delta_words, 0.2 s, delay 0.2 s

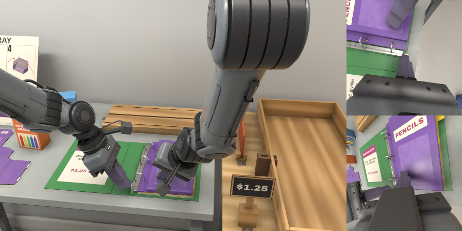R -30 564 661, -37 78 50, 87 47 -10, 0. L -125 572 633, 46 88 -5, -12 0 -99, 0. Base. Camera 1386, 0 51 86, 100 0 0

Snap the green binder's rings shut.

R right 9 up 40 near 3 tipaway 0 open 40 L left 31 up 36 near 1 open 40 B500500500
